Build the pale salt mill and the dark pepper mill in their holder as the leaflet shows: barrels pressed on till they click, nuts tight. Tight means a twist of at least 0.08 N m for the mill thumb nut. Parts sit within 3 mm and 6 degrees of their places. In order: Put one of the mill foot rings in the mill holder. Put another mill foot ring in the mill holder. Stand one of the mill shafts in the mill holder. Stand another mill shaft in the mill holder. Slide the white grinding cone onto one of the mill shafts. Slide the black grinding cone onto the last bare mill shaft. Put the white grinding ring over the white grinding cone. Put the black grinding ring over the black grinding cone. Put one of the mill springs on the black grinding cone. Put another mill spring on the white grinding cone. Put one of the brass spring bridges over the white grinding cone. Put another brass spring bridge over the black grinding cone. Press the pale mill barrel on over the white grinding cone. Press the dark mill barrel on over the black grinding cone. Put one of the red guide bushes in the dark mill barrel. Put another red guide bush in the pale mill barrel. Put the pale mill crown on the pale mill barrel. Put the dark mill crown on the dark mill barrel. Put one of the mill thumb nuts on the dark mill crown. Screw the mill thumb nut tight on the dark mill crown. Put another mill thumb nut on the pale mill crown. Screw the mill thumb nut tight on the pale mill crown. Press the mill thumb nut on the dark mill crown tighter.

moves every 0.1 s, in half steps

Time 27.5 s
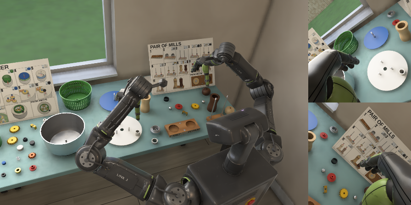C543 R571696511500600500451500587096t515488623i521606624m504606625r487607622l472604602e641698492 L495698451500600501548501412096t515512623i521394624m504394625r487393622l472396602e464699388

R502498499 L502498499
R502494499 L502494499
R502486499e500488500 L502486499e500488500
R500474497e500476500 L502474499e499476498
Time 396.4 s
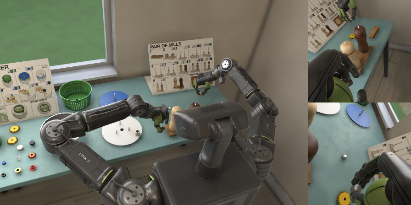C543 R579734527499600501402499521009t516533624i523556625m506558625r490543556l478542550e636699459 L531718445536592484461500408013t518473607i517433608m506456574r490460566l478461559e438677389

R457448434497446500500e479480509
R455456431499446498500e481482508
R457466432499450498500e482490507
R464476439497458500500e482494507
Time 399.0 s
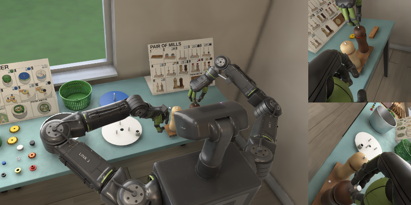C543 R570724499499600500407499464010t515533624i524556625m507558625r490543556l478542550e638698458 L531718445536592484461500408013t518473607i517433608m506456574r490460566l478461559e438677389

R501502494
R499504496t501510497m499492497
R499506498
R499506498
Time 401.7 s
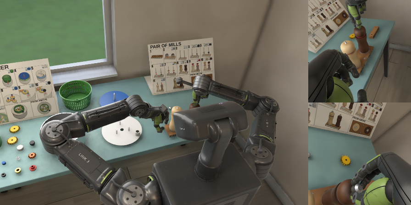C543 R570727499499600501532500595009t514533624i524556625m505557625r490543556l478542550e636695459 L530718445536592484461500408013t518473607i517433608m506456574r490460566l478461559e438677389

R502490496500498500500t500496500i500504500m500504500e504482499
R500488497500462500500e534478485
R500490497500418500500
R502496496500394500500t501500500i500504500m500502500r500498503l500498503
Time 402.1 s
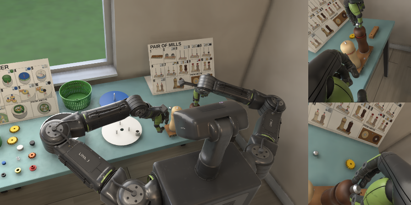C543 R570726499500600500504500600017t514529624i524560625m505561625r490543556l478542550e643692456 L531718445536592484461500408013t518473607i517433608m506456574r490460566l478461559e438677389

R502496496500390500500m501502500r500497504l500499503
R500496500498396501500t500501500r500497504l501498506
R498496501500400503500r500499505l501500503
R500496500501404502500m501501500r500500504
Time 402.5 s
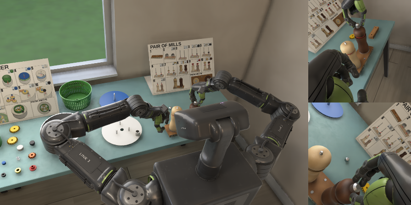C543 R570726499501600499432501574019t515530624i524563625m506563625r490540561l478540556e653694449 L531718445536592484461500408013t518473607i517433608m506456574r490460566l478461559e438677389

R499494498501406502500r500501503l500500502
R499496498500406503500r500500502
R499496498500400503500r500500502
R500498500500396500500t500504500i500498500m500497500r500500502l501499503
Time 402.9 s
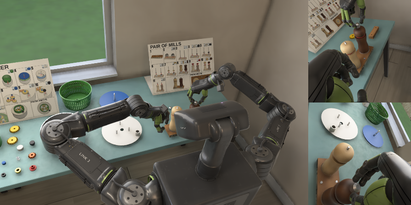C543 R570725499500600499401500511019t515530624i524563625m507564625r490540565l478540557e649697452 L531718445536592484461500408013t518473607i517433608m506456574r490460566l478461559e438677389

R499498498500390500500t500505500i500496500m500496500
R497496497500390500500
R497496497500424500500t500505500i500496500m500496500
Rt500503499i500499500m500499500
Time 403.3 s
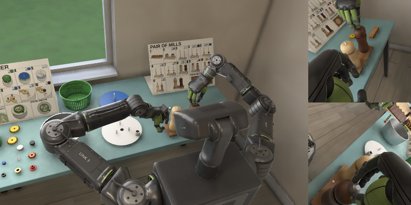C543 R570725499499600499418499442013t515533625i524560625m507560625r490540566l479539560e632697460 L531718445536592484461500408013t518473607i517433608m506456574r490460566l478461559e438677389

R500498497502494499500t501510497i499497499m499497499r500500498l500500498
Rt502516494i499494498m499494497r500500497l500500497
Rt502518493i498492497m499492496
Rt502518494i498490497m500491496r500500497l501500497
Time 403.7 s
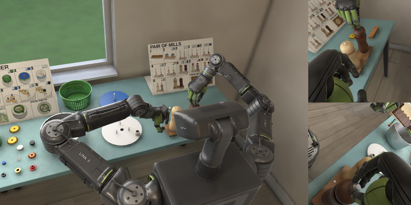C543 R570725499499600500420499440010t515536624i524560625m506560625r490540563l479539557e631697461 L531718445536592484461500408013t518473607i517433608m506456574r490460566l478461559e438677389

Rr500500497
R500496497t501516494l501501498
Rt501517494r500500497l500500498
hold
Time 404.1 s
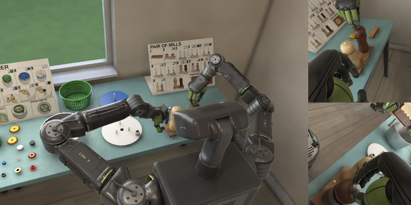C543 R570725499500600500420500440010t515535624i523560625m506560625r490540561l479540555e631697461 L531718445536592484461500408013t518473607i517433608m506456574r490460566l478461559e438677389

Rr500501497l500500498
R500498497
Re501490502
Rr499501498l500501498
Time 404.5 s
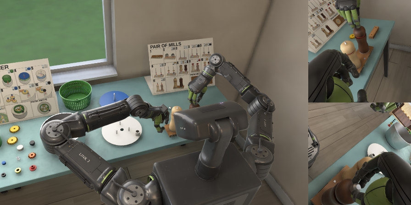C543 R570726499500600500420500440010t515535624i523560625m506560625r491541558l479540553e632696461 L531718445536592484461500408013t518473607i517433608m506456574r490460566l478461559e438677389

hold
hold
hold
R499502498r500502499l500501500
R499506498500508500500
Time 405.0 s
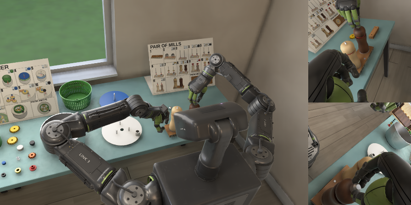C543 R570726499499600500420500440009t515535624i523560625m506560625r490542556l478541551e632696461 L531718445536592484461500408013t518473607i517433608m506456574r490460566l478461559e438677389

R500506497500548500500
R502506496502590499500
R503506497500606500500
R502504496500608500500
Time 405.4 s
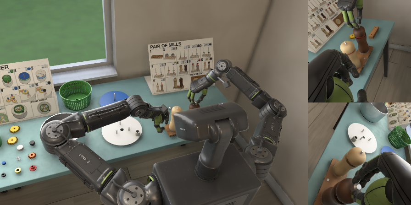C543 R570726499500600500401500490009t514536624i523559625m506560625r490543556l478542551e645698454 L531718444536592484461500408013t518473607i517433608m506456574r490460566l478461559e438677389

R500504497500604500500
R497506497501598502500
R497506497501596502500e526484481
R497506497500596500500
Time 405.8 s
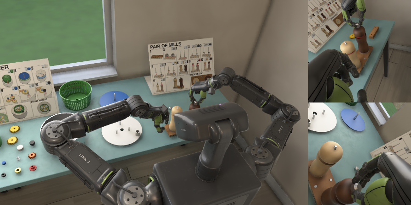C543 R570726499500600500420500560009t514535624i523559625m506560625r490543556l478542551e654695449 L531718445536592484461500408013t518473607i517433608m506456574r490460566l478461559e438678389

R499506496500596500500e483508511
R497504497500600500500
R499506498500606500500
R499506498500612500500e428490545
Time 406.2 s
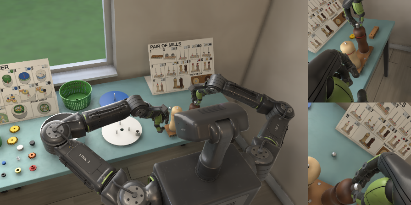C543 R570726499499600500482500598009t514536624i523559625m506559625r490543556l478542551e647696453 L531718445536592484461500408013t518473607i517433608m506456574r490460566l478461559e438678389

R499504498502606499500t502513496i499494498m499494498
R499502498500568497500t501504499i500498499m500498499
R500498497t500499500i500501500m500501500
R503496497t500497500i500503500m501503500
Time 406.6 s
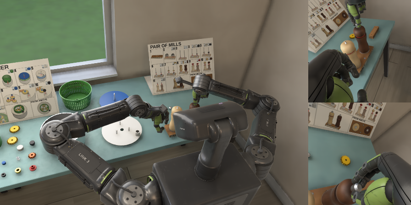C543 R570726499499600500532500595011t514534624i524559625m506560625r490543556l478542551e636694459 L530718445536592484461500408013t518473607i517433608m506456574r490460566l478461559e438677389

R503494497500494500500t500497500i500504500m500503500
R502492496500454500500
R500494497500412500500
R502496496500392500500t501499500r500499502l500499501
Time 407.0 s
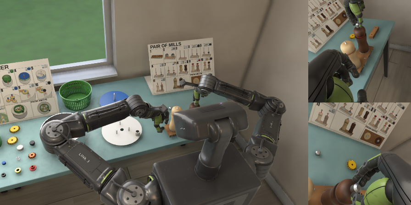C543 R570726499500600499500501600017t514531624i524563625m506563625r490543556l478542551e643695456 L531718445536592484461500408013t518473607i517433608m506456574r490460566l478461559e438677389

R502496496500392500500t501499500r500497503l500500503e566500457
R502496499501396502500r500499505l500499503
R499496498501402502500t501499500r500499503l501498506
R499498498500406503500r500501505
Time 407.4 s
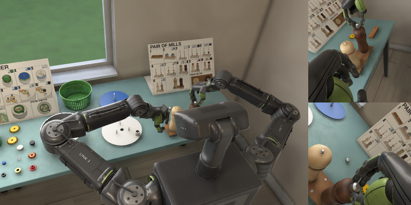C543 R570726499501600500430501571018t514531624i524563625m506563625r490541560l478540555e653695449 L531718445536592484461500408013t518473607i517433608m506456574r490460566l478461559e438677389

R500496500500406503500r500499505l500500503
R500496500501404502500r500499505l500500502
R499498498500400500500m500501500
R499498498500394500500t500504500i500496500m500496500l501499502
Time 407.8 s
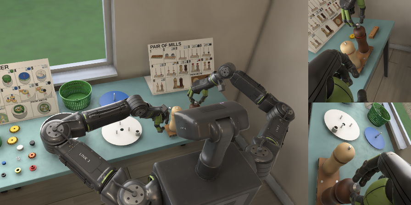C543 R571725499500600500400500507018t515530624i524563625m506563625r490540566l478539559e648698453 L531718445536592484461500408013t518473607i517433608m506456574r490460566l478461559e438677389

R497498500500390500500
R496496498500396500500t500504500i500496500e408488546
R497496497500434500500t500499500i500501500m500496500
R500498497502476499500t500503499i500499500m500499500
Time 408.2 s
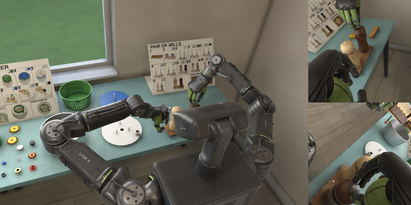C543 R570725499499600499419499442013t515532625i524561625m506560625r490540566l479539560e632697461 L531718445536592484461500408013t518473607i517433608m506456574r490460566l478461559e438677389

R502498496t501511497i499495499m500497499r500500498l500501498
Rt501515496i499493498m500496498r500500497l501500497
Rt500508498i499496499m500497499
Rt501508497i499495498m500496498r500500497l501501497
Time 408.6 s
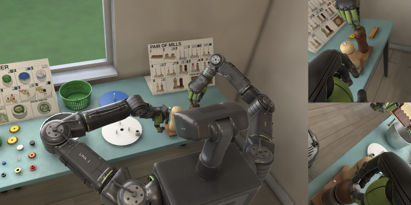C543 R570725499499600500420500440010t515534624i524560626m506559625r490540564l479539557e632697461 L531718445536592484461500408013t518473607i517433608m506456574r490460566l478461559e438677389

Rt501510497i499494498m500495498r500500497l501500497
R500498497t501512496m499495497
Rt501513496i499493498m499494497r500500497l500500498
R500502497l500500498
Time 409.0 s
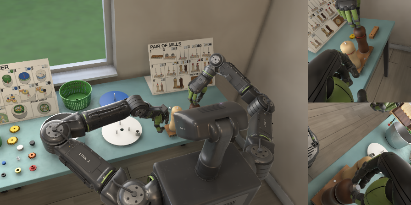C543 R570726499500600500420500441010t515534624i524560625m506559625r490540561l479539554e632697461 L531718445536592484461500408013t518473607i517433608m506456574r490460566l478461559e438677389

R500506497500508500500t501513496r500501497l500500498
R500506497500546500500t501514496l500501498
R500506497500588500500t502516495i498492497m500493497r500501498
R502506496500608500500t503517494i498491497m500492497
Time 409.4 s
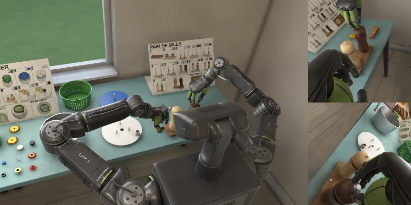C543 R570726499500600500405500470009t514535624i524559625m506559624r490541558l479540552e640698457 L531718445536592484461500408013t518473607i517433608m506456574r490460566l478461559e438677389

R502506496500610500500r499501499l500501499e576494454
R500506497500604500500
R497506497501598502500r499501499l500501499
R497506497501594502500
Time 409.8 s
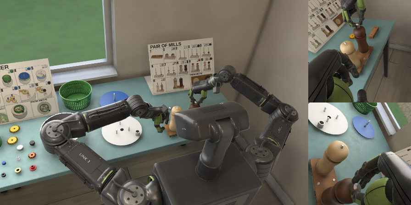C543 R570726499500600500411500546009t515535624i524559625m506559624r490542557l478541551e653696449 L531718445536592484461500408013t518473607i517433608m506456574r490460566l478461559e438677389

R497506497500594500500
R497506497500596500500r500502499e484504513
R497506497500604500500
R499506498500612500500
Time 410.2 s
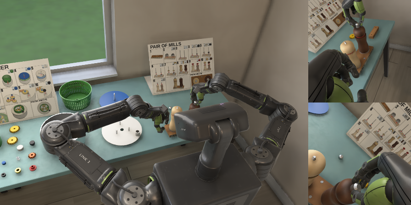C543 R570726499499600500464500593009t515535624i524559625m506559625r490543556l478542551e650696451 L531718445536592484461500408013t518473607i517433608m506456574r490460566l478461559e438678389

R499506498500614500500e424496546
R499506498500604497500t501512497i499494498m500494498
R499504498500562497500t500503499i500498499m500498499
R500500497500522497500t500499500i500501500m500501500
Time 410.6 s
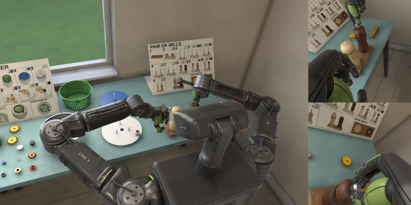C543 R570726499499600500531500595010t514534624i524559625m506559625r490543556l478542551e636696459 L530718445536592484461500408013t518473607i517433608m506456574r490460566l478461559e438677389

R502496496t500497500i500504500m500504500e497490503
R502494496500490500500e510476497
R500494497500448500500e545478479
R500494497498408501500r500499501l500499501
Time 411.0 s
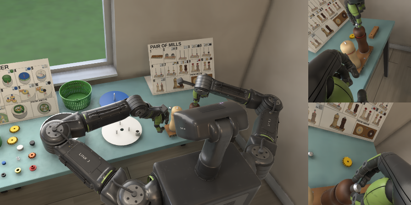C543 R570726499500600500516500599016t514531624i524563625m506562625r490543556l478542551e640692457 L531718445536592484461500408013t518473607i517433608m506456574r490460566l478461559e438677389

R502494496498394501500i500501500m500501500r500498504l500499504
R503496497500392500500t501499500l501497504
R502496499501396502500r500498506l501499505
R499498498501402502500r500500504
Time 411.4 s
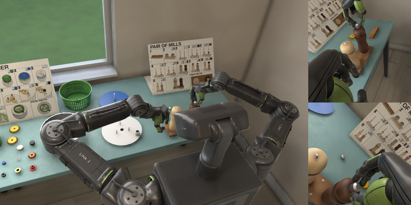C543 R570726499500600499442501581018t515531624i524564625m506563625r490541560l479539555e653694449 L531718445536592484461500408013t518473607i517433608m506456574r490460566l478461559e438677389

R499496498501406502500t500499500r500500504l500500503
R500496500500406503500r500500502l500500503
R500498500500404503500r500500502l500500502
R500498500501400502500r500500502
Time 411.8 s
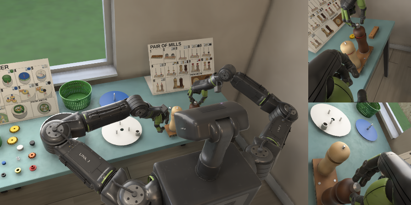C543 R570726499500600499403500524019t515530624i524564625m506563625r490541564l478539559e651696451 L531718445536592484461500408013t518473607i517433608m506456574r490460566l478461559e438677389

R499496498500394500500t500504500i500496500m500496500r500499502l501500501
R497498497500390500500
R497498497500398500500t500504500i500496500
R497496497502438499500t500499500i500495500m500496500
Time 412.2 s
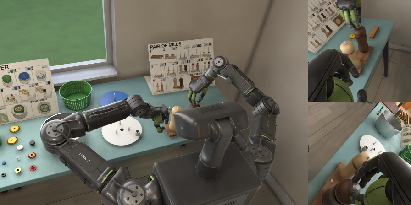C543 R570726499499600499414499448013t515532624i524561625m506560625r490540566l479539559e634697460 L531718445536592484461500408013t518473607i517433608m506456574r490460566l478461559e438677389

R500496497502478499500t500501500i499499500m500501501
R503498497t501509498i499497499m500498499r500500499l500500499
Rt502517495i498495498m500496498r500500497l500500497
Rt502519493i499492497m500493496
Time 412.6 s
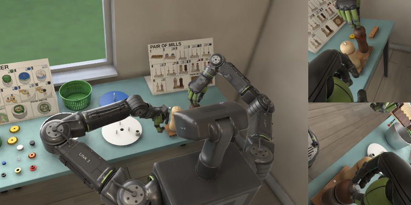C543 R570726499499600500420499440011t515534624i524560626m506559625r490540565l479539558e632697461 L531718444536592484461500408013t518473607i517433608m506456574r490460566l478461559e438677389

Rt502516494r500500497
Rt501516494i498489496m500491496r500500497l501501498
Rl501501498
Rr500500497l501501498
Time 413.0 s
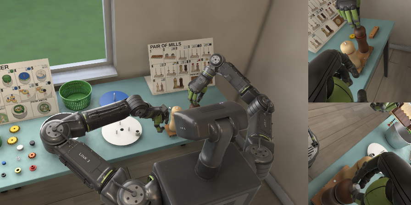C543 R570726499499600500420500440009t515535624i524560625m506558624r490540561l479540555e631697461 L531718445536592484461500408013t518473607i517433608m506456574r490460566l478461559e438677389

R499502496m499492497r500500497l500500498
R499506496500510500500
R500506497499552498500t502517494m499493497r500501497l500500498e548502479
R502506499500592497500
